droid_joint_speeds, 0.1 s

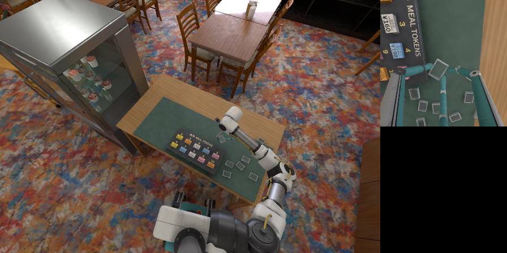R joints 57 30 -65 101 62 -100 112, 574 -108 82, 0 0 -100, 63 -77 0, 30, tips 0 -39 201, 12 6 200, -12 5 199. Torso joints 420. Base. Camera 49 8 1127, 47 11 -88, 23 -97 0

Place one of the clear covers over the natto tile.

[0.06, -0.29, -0.10, -0.08, -0.03, -0.04, -0.04, 0.91, 0.000, 0.000, 0.000, 0.000, 0.000, 0.000, 0.000, 0.000, 0.000, 0.000, 0.000, 0.000, 0.00]
